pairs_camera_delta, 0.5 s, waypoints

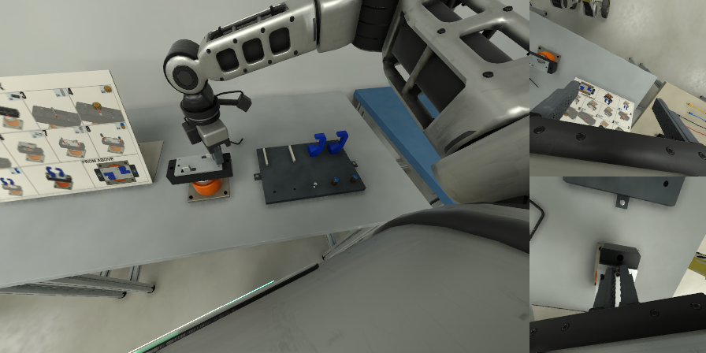R -119 -49 447, 0 58 81, 55 68 -49, 9. L -472 -51 -9, 0 58 81, -92 32 -23, 110. Base. Head -23 54. Camera 457, 0 -58 -81

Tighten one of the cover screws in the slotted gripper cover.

R: position x=+1 y=-1 z=-1 rotation rx=+0.2 ry=+40.2 rz=+56.3 grip=-9 | L: position x=+1 y=-1 z=+0 | head pan=+0.2 tilt=-0.1
